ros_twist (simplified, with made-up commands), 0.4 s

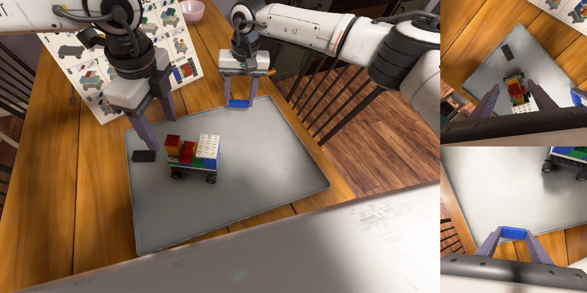R 586 -193 823, 1 0 -100, 31 95 0, 62. L 444 43 923, 0 0 -100, 85 -53 0, 76. Base. Head -14 57. Camera 138 -17 1289, 53 -13 -84, -24 -97 0

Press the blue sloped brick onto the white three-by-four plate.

right_twist: {linear: {x: -0.085, y: 0.051, z: 0.059}, angular: {x: 0.00, y: -0.01, z: -0.72}}
right_gripper: {position: 0.053}
left_twist: {linear: {x: 0.035, y: 0.059, z: -0.010}, angular: {x: 0.00, y: 0.00, z: -0.73}}
left_gripper: {position: 0.076}
cmd_vel: {linear: {x: 0.000, y: 0.000}, angular: {z: 0.000}}
head: {pan: 0.00, tilt: 0.00}
